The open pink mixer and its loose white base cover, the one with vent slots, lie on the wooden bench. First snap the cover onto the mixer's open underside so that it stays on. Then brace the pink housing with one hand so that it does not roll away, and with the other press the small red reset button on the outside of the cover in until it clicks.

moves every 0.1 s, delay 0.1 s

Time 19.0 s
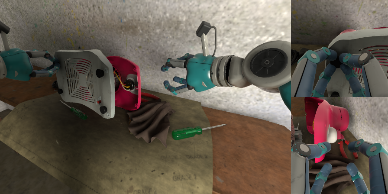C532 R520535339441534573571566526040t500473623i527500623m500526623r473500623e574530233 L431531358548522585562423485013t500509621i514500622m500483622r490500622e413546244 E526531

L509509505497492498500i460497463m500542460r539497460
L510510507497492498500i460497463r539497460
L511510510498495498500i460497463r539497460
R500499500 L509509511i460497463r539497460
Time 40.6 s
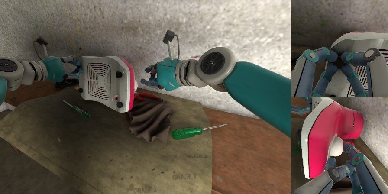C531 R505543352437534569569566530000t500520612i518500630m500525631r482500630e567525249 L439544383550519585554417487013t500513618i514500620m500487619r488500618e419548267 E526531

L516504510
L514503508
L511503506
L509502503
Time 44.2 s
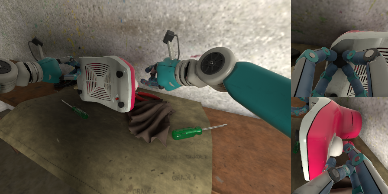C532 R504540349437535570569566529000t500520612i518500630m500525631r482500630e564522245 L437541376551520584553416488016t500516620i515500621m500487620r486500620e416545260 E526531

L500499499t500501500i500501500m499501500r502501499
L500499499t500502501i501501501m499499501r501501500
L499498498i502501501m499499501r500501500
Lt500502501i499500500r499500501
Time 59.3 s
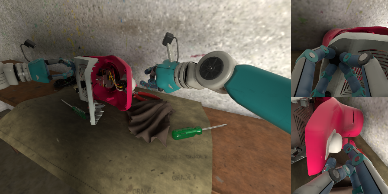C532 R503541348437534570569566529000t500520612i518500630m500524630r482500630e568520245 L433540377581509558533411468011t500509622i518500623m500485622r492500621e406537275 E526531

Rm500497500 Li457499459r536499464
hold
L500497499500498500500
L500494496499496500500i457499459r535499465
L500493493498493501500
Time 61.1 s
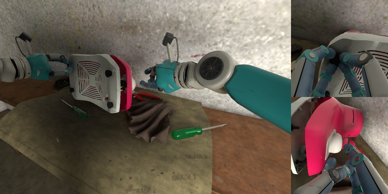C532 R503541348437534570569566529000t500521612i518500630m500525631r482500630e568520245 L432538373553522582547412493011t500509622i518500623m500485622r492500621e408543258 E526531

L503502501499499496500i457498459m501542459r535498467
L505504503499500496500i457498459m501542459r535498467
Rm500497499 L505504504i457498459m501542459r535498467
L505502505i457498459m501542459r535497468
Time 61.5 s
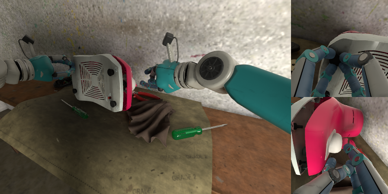C532 R503541348437535570569566529000t500521612i518500630m500525630r482500630e568520245 L434539375553521582544410495011t500509622i518500623m500485622r492500621e410544259 E526531

L505502504i457498459m501542459r534497468
Rm500497500 L504501504i457498459m501542459r534497468
L503500503i457498459m501542459r534497468
L502499502i457498459m501542458r534497468
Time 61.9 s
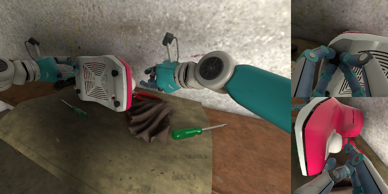C532 R503541348437534570569566529000t500521612i518500630m500525631r482500630e568520245 L436540377553521582544410495011t500509622i518500623m500485622r492500621e411544261 E526531

L502500502i457498459m501542458r534497468
L502500502i457498458m501542458r534497468
L502499502i457498458m501542458r534497468
Li457497458m501542458r534497469
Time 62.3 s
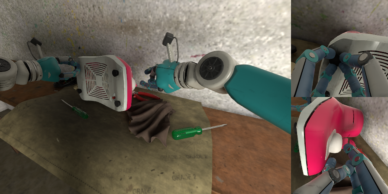C532 R503541348437534570569566529000t500521612i518500630m500525631r482500630e568520246 L437541378553521582544410495011t500509622i518500623m500485622r492500621e412544262 E526531

Li457497458m501542458r534497469
Lt501472477i457497458m501542458r534497469
Lt501472477i457497458m501542458r534497469
Lt501472477i457497458m501542458r534497470
Re505496503 Lt501472477i457497458m501542458r533497470
Re512490507 Li457497458m501542458r533497470
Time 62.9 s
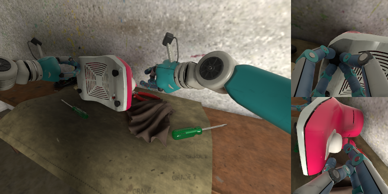C532 R503541348437534570569566529000t500521612i518500630m500525631r482500630e568520246 L437541378553521582544410495011t500509622i518500623m500485622r492500621e412544262 E526531

Re515486509 Li457497458m501542458r533497470
Re515484510 L502500501i457497458m501542457r533496470
Re513483510 Lt501473477i457497458m501542457r533496470
Re511483510 Li457497458m501542458r533496471
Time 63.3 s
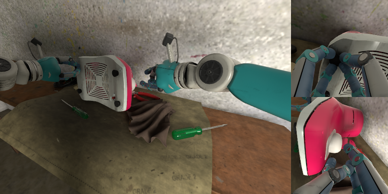C532 R503541348437534570569566529000t500521612i518500630m500525631r482500630e576513250 L437541378553521582544410495011t500509622i518500623m500485622r492500621e412544262 E526531

Re509483510 Lt501473477i457497458m501542457r533496471
R498499497e506490505 Lt501473477i457497458m501542457r533496471
R493498492e501505496 L502500502t501473477i457497457m501542457r533496471
R487496485 Li457497457m501542457r533496471
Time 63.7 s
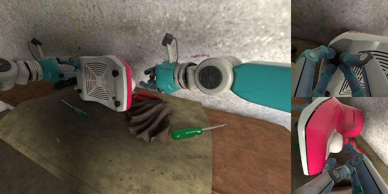C532 R503541347437534570569566530000t500521612i518500630m500525631r482500630e578509253 L437541378553521582544410495011t500509621i518500623m500485622r492500621e412544262 E526531

R483495480m500497499 Li457497457m501542457r533496471
R481494478 L502500501t501473478i457497458m501542458r533496472
R481494478 Lt501473478i457497458m501542457r532496472
R480494478 Lt501473478i457497458m501542457r532496472
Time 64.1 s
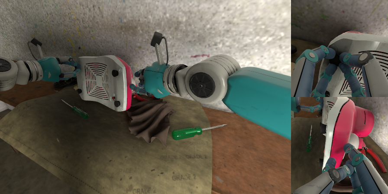C532 R494539337437534570569566529000t500521612i518500630m500525630r482500630e574521244 L437541378553521582544410495011t500509621i518500623m500485622r492500621e412544262 E526531

R478496479m500497499e487515488 Lt501473478i457497457m501542457r532496472
R476498485 Lt501473478i457497457m501542457r532496472
R475501496 Lt501473478i457497457m501542457r532496472
R477503504m500497500 Lt501473478i457497458m501542457r532496473
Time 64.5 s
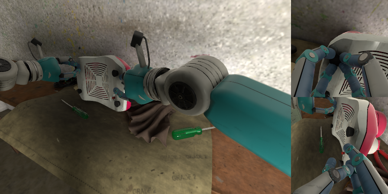C532 R485538331437534570569566529000t500521612i518500630m500524630r482500630e569525241 L436541378553521582544410495011t500509621i518500623m500485622r492500621e412544262 E526531

R483502508e487490510 Lt501473478i457497457m501542457r532496473
R490502508e496487513 Lt501473478i457497457m501542457r532495473
R496501507e500489511 Lt501473478i457497457m501542457r532495473
R501501506e501493506 Lt501473478i457497457m501542457r532495473
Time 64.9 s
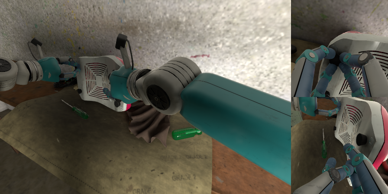C532 R479540334437534570569566529000t500521612i518500630m500525631r482500630e563522244 L437541378553521582544410495011t500509622i518500623m500485622r492500621e412544262 E526531

R503500505e500497503 Lt501473478i457497457m501542456r532495473
R503500504e499499501 Lt501473478i457497457m502542456r532495473
R502500503e499499501 Li457497457m502542457r532495474
R502500503e500499501 Lt501473478i457497457m502542456r531495474
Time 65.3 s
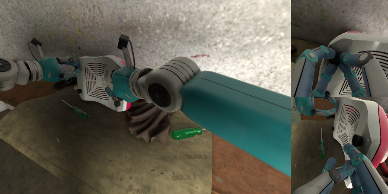C532 R480540336437534570569566529000t500521612i518500630m500525631r482500630e563520246 L437541378553521582544410495011t500509622i518500623m500485622r492500622e412544262 E526531

Lt501473478i457496457m502542456r531495474
Lt501473479i457496457m502542457r531495474
Rm500496499 Lt501473478i457496457m502542456r531495474
Rm500495499 Lt501473478i457496456m502542456r531495474
R500499500 L500499500t501473478i457496456m502542456r531495474
Rt500501499m500496499 Lt501473478i457496456m502542456r531495474
Rm500497499 Lt501473479i457496457m502542456r531495475
Lt501473479i457496457m502542456r531495475
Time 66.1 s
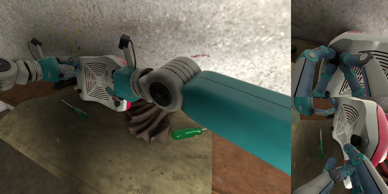C532 R480540336437534570569566529000t500520613i518500630m500523630r482500630e563520246 L436541378553521582544410495011t500509622i518500623m500485622r492500622e412544262 E526531

Rm500498499 L500499500t501473479i457496457m502542456r531495475
Lt501473479i457496457m502542456r531494475
Lt501473479i457496457m502542456r531494475
Lt501474479i457496457m502542456r531494475
L500499500500500500500t501479485i463498470m502536469r525498483
Rm500497500 L501499501t500492496i485498493m501515493r509498496
Rt500501499m500496500 L502500501t500501500i501500500m500499500r499500500
Rm500497500 Lt500502500i502500500m500498500r498500500
Rm500497499 Lt500503500i502500500m500497500r497500500
Rm500498499 Lt500504499i503500499m500496500r496500499
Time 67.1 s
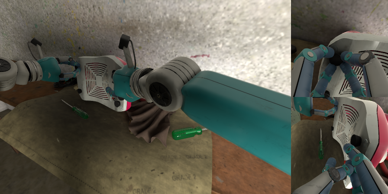C532 R480540336437534570569566529000t500520612i518500630m500524630r482500630e563520246 L437541378553521582544410494016t500513622i521500623m500483622r490500622e412544262 E526531

Lt500512500i510500500m500489501r484500500
Lt500511501i511500500m500487501r483500500
Rm500498500 L501500501i511500500m500486501r487500501
Lt500504501i505500500m500487502r492500501
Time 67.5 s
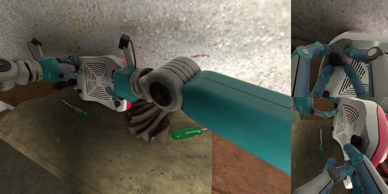C532 R480540336437534570569566529000t500520612i518500630m500524630r482500630e563520246 L437541378553521582544410495031t500522622i528500623m500477622r478500622e412544262 E526531

Lt500503501i497500500m500490502r498500501
L501499500i496500500m500499502r500500501
L500499500i495500500m500502501
L500499500i496500500m500503501
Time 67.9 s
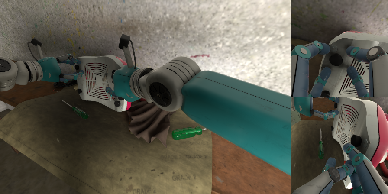C532 R480540336437534570569566529000t500520612i518500630m500524630r482500630e563520246 L436541378553521582544410495039t500525623i528500623m500472623r474500623e412544262 E526531

L499499499t500498499i496500499m500503499r504500499
L497498496t500493497i491500497m500509497r510500496
L495497493t500501500i499500500m500502500r501500500
L494496492t500502501r498500501
L495497493t500504502
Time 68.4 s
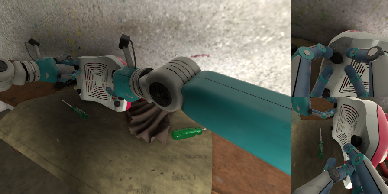C532 R480540336437534570569566529000t500520612i518500630m500524630r482500630e563520246 L435541376553521582544410495032t500522622i522500622m500477622r479500622e410544259 E526531

L501500492
L507503489t500496500i497500500m500503500r504500500
Rm500497499 L513506486t500495500i496500500m500504500r505500500
L518508484t500495500m500505500r505500500
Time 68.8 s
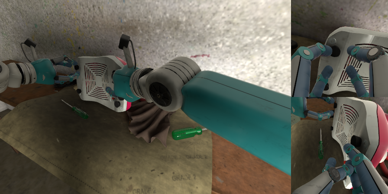C532 R480540336437534570569566529000t500520612i518500630m500524630r482500630e563520246 L436541372553521582544410495035t500524623i524500623m500476623r476500623e411544257 E526531

L522510485t500495500i496500500m500505500r505500500
Rm500497500 L523511489t500495500i496500500m500505500r505500500
L524511490t500495500i496500500m500505500r505500500
L523511491t500495500i496500500m500505500r505500500
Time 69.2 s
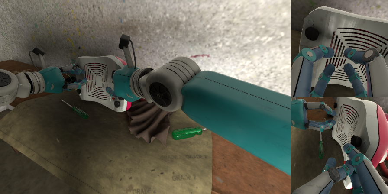C532 R480540336437534570569566529000t500520612i518500630m500524630r482500630e563520246 L445546366554521582544410495023t500518623i520500623m500481623r482500623e417547250 E526531

L521509497t500495500i496500500m500505500r505500500
Rm500497499 L519507505t500495500i496500500m500505500r506500500
L513503508t500495500i496500500m500505500r506500500
L506500506t500495500i496500500m500505500r506500500
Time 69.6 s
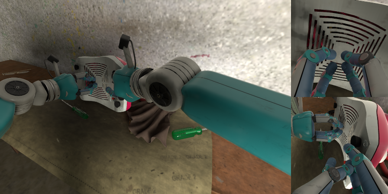C532 R480540336437534570569566529000t500520612i518500630m500524630r482500630e563520246 L455551366554521582544410495011t500511623i515500623m500487623r488500624e424548250 E526531

L502499504t500495500i495500500m500505500r506500499
L502499504t500495500i495500500m500506500r506500499
L502499504t500495499i495500500m500506499r506500499
L502499504t500496499i495500500m500506499
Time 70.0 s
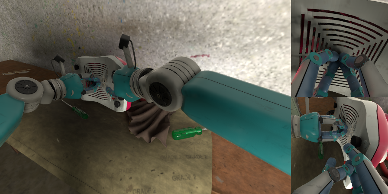C532 R480540336437534570569566529000t500520612i518500630m500524630r482500630e563520246 L456551368554521582544410495002t500507624i511500623m500491624r492500624e425548251 E526531

L503499505i494500500
L504499506i493500499m500505499
L505499508t500485491i481500488m500520487r521500487
L506500509t500473480i466500470m500535469r537500468
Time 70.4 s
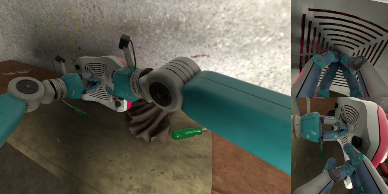C531 R480540336437534570569566530000t500520612i518500630m500524630r482500630e563520247 L456551368553522582544410495000t500507625i508500625m500493625r492500625e425548252 E526531

L506500510t500466468i459500452m500542451r544500449
L506499511t500467469i460500454m500541453r543500451
L506499512t500468470i461500455r542500452
Rt500502498 L507499513i461500456m500540454r542500453
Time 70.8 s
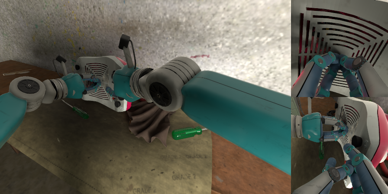C531 R481543339437534569569566530000t500520612i518500630m500524630r482500630e564523251 L457555372553522582544410496000t500504623i506500623m500496623r494500623e427551256 E526531

Rm500497500 L508499514
L508500516
hold
hold
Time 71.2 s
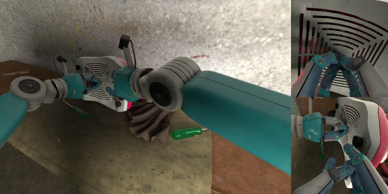C531 R481543339437534569569566530000t500521612i518500630m500525631r482500630e565523251 L457555372553522582544410496000t500504623i506500623m500496623r494500623e427551256 E526531

hold
L509500516
hold
Rm500497499 L510500516
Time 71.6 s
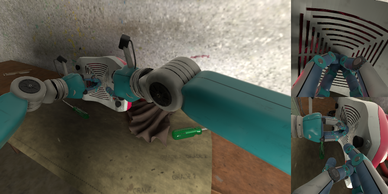C531 R481543339437534569569566530000t500521612i518500630m500525631r482500630e565523251 L457555372553522582544410495000t500504623i506500623m500496623r494500623e427551256 E526531

L511500516
hold
L512500517
Rm500497500
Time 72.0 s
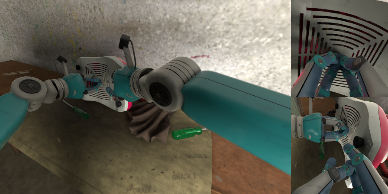C531 R481543340437534569569566530000t500521612i518500630m500524630r482500630e565523251 L458555372553522582544410496000t500504623i506500623m500496623r494500623e428551256 E526531

hold
hold
R502501504 L510500514
L508499512
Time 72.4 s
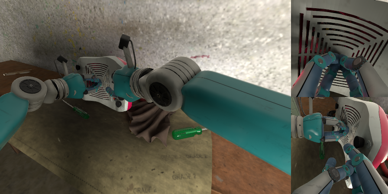C531 R481543340437534569569566530000t500521612i518500630m500525631r482500630e565523251 L458555372553522582544410496000t500504623i506500623m500496623r494500623e428551256 E526531

R502501504 L507499510
L505499507
L504499505
L503499503
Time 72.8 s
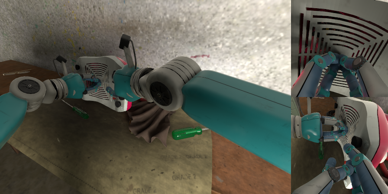C531 R481544340437534569569566530000t500521612i518500630m500525631r482500630e565523251 L457555372553522582544410495000t500504623i506500623m500496623r494500623e427551255 E526531

L501499501
Rm500497499 L500499500
L499498498
L498498496t500469471i461500457m500539455r542500454
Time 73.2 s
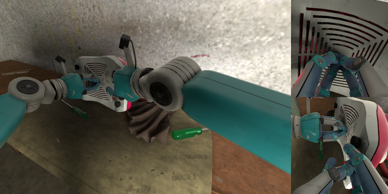C532 R480540336437534570569566529000t500520612i518500630m500524631r482500630e563520246 L457552368554521582544410495000t500504623i506500623m500496623r494500623e425548251 E526531

Rt500501499m500497499 L496499492t500479482i470500472m500530471r532500470
Rm500496499 L492497490t500501495i495500492m500504492r507500491
L484494494500502500500t500518500i516500500m500483500r484500499
Rm500495499 L477491501500504499500t500519501i518500501m500480501r482500500
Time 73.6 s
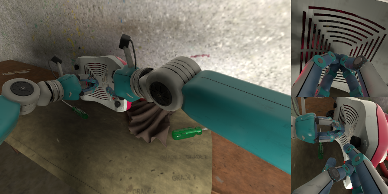C532 R480540336437534570569566529000t500520612i518500630m500523630r482500630e563520246 L455551365554521582544410495000t500505622i506500622m500495622r494500623e424548248 E526531

Rm500496499 L475489505500505499500
L476488506499505499500t500508501
Rm500497499 L476488508499505499500
L476488510500504499500
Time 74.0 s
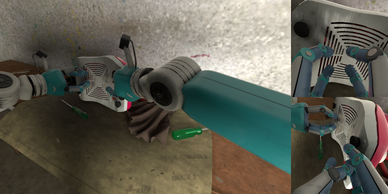C532 R480540336437534570569566529000t500520612i518500630m500523630r482500630e563520246 L445547366559521578542410492033t500523623i523500623m500477623r477500623e414546252 E526531

Rm500498500 L478489513r499500500
L482489515
Rm500497500 L485491513
L489494510
